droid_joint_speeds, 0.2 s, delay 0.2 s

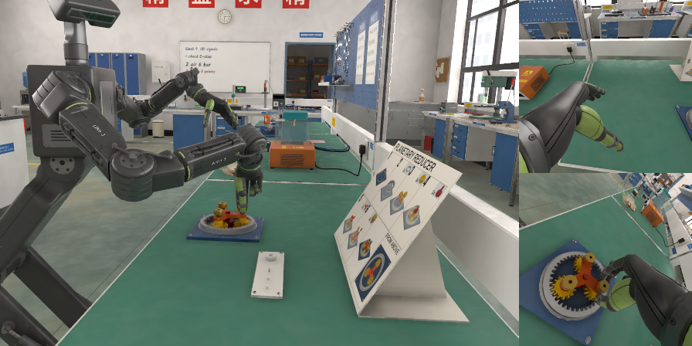R joints 49 41 -44 87 89 -82 -55, 488 -179 68, 0 0 -100, 5 100 0, 30, tips 15 25 124, 24 69 125, 7 69 125, -10 40 66, -21 39 60. L joints 22 69 0 127 74 -73 62, 438 272 254, 12 -53 -84, -98 -22 -1, 96, tips 15 12 123, 21 -106 124, 4 -106 125, -13 -107 122, -28 -104 102. Torso joints 404. Base. Camera 399 -1332 399, 11 97 -20, 99 -11 2

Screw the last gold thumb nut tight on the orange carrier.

[0.34, -0.28, -0.34, -0.54, 0.10, -0.59, -1.10, 0.82, 0.000, 0.000, 0.000, 0.000, -0.019, 0.000, 0.000, -0.020, 0.000, 0.000, 0.000, 0.000, 0.000, 0.000, 0.000, 0.00, 0.01, 0.01, 0.01, 0.00, 0.00, 0.01, 0.00, 0.000, 0.000, 0.000, 0.000, 0.000, 0.000, 0.000, 0.000, 0.000, 0.000, 0.000, 0.000, 0.000, 0.000, 0.000, -0.001, 0.000, 0.000, 0.00]
